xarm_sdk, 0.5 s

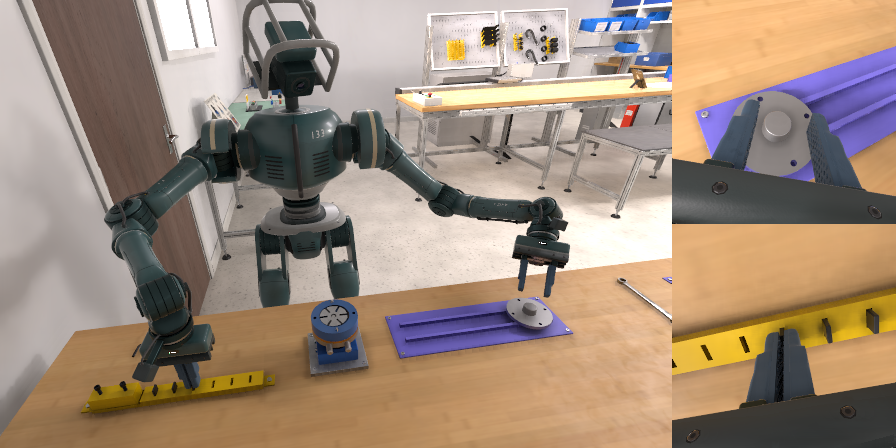R 576 -245 36, 0 0 -100, 0 -100 0, 3. L 489 512 77, 68 -47 -56, -58 -82 -1, 42. Base. Camera 1036 -2 604, -87 10 -48, 13 99 -4
right.set_servo_cartesian([575.8, -245.4, 35.6, 179.7, 0.0, -0.2])
right.set_gripper_position(22)
left.set_servo_cartesian([489.2, 512.0, 76.5, -179.2, -55.8, -35.9])
left.set_gripper_position(323)
base.move(0.0, 0.0, 0.0)

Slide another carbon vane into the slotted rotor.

right.set_servo_cartesian([566.7, -203.8, 91.1, 179.8, -0.1, -6.0])
right.set_gripper_position(0)
left.set_servo_cartesian([489.3, 511.9, 76.5, -179.3, -55.7, -36.0])
